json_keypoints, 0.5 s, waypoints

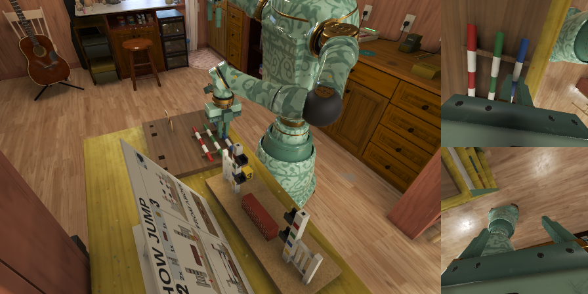R 337 -237 286, 0 0 -100, 0 -100 0, 110. L 454 222 40, 0 -1 -100, -100 -6 0, 11. Base. Camera 675 860 559, -24 -72 -65, -95 32 -1
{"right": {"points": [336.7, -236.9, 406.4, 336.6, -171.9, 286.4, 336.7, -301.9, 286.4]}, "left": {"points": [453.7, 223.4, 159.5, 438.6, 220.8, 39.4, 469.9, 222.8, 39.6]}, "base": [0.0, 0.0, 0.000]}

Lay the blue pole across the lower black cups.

{"right": {"points": [336.7, -236.9, 406.3, 336.7, -171.9, 286.3, 336.7, -301.9, 286.3]}, "left": {"points": [446.8, 229.0, 177.9, 437.4, 226.8, 57.9, 457.5, 228.1, 57.9]}, "base": [-0.1, -0.1, 0.000]}
